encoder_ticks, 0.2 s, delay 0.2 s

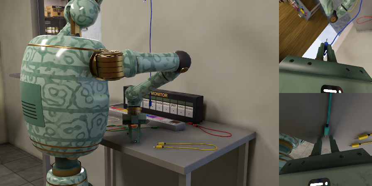R joints 101 20 -130 124 105 -76 74, 280 -140 838, -17 -19 -97, 76 -65 -1, 25. L joints 138 8 -63 70 149 -88 -120, 360 -119 1493, 12 -81 -58, 80 43 -43, 11. Torso joints 327. Base. Camera -683 -1152 1311, 69 70 -18, 71 -70 0
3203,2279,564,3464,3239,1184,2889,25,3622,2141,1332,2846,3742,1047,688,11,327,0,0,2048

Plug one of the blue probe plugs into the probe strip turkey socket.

3301,2347,582,3529,3316,1159,2838,25,3623,2141,1332,2846,3742,1048,688,0,327,0,0,2048
